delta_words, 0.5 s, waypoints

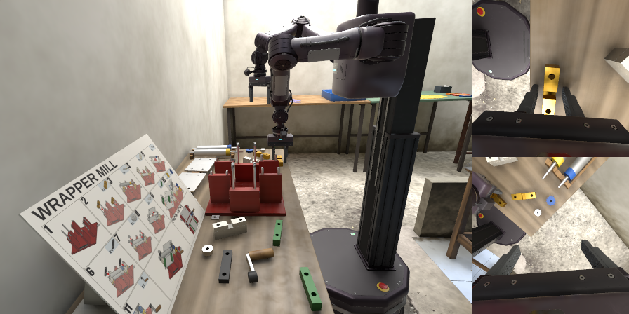R 118 179 1345, 0 100 0, -71 0 70, 110. L 186 426 1115, 0 100 0, -100 0 8, 42. Base. Camera 440, -1 34 94, 100 4 0

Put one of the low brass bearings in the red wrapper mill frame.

R down 4 near 3 tipaway 0 L up 5 tipaway 0 close 33 B500500500
